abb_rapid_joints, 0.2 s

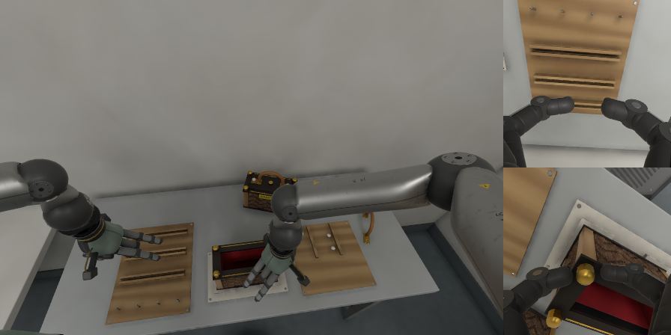R joints 76 17 -109 109 -72 -21 44, 369 -44 122, 0 0 -100, -73 68 0, 26, tips 0 -23 128, 23 96 135, 0 20 130, -23 98 133. L joints 99 81 -123 129 -70 -14 57, 335 384 202, 0 0 -100, -22 98 0, 25, tips 0 23 129, 23 -102 129, 0 -20 130, -23 -102 129. Torso joints 928. Base. Camera 133 10 827, 66 6 -75, 9 -100 0
T_ROB_R: MoveAbsJ [75.6,17.4,-109.5,108.9,-71.5,-20.9,43.6], vmax, fine, tool0;
T_ROB_R: g_MoveTo 25.6;
T_ROB_R: Set_thumb [0.0,-22.9,128.4];
T_ROB_R: Set_index [23.0,96.3,134.7];
T_ROB_R: Set_middle [0.0,20.4,130.3];
T_ROB_R: Set_ring [-23.0,98.3,132.9];
T_ROB_L: MoveAbsJ [99.3,81.0,-123.2,128.6,-69.9,-13.7,57.4], vmax, fine, tool0;
T_ROB_L: g_MoveTo 24.8;
T_ROB_L: Set_thumb [0.0,22.7,129.0];
T_ROB_L: Set_index [23.0,-102.2,128.9];
T_ROB_L: Set_middle [0.0,-19.8,130.1];
T_ROB_L: Set_ring [-23.0,-102.5,129.3];
Set_torso [927.8];
Set_base [0.0,0.0,0.0];

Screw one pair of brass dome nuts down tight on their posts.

T_ROB_R: g_MoveTo 25.7;
T_ROB_R: Set_thumb [0.0,-22.7,128.6];
T_ROB_R: Set_index [23.0,99.4,131.4];
T_ROB_R: Set_middle [0.0,20.6,130.2];
T_ROB_R: Set_ring [-23.0,101.9,129.6];
T_ROB_L: g_MoveTo 24.9;
T_ROB_L: Set_thumb [0.0,22.8,129.1];
T_ROB_L: Set_index [23.0,-102.3,128.8];
T_ROB_L: Set_middle [0.0,-20.6,130.3];
T_ROB_L: Set_ring [-23.0,-102.5,129.5];
Set_base [0.1,0.1,0.0];
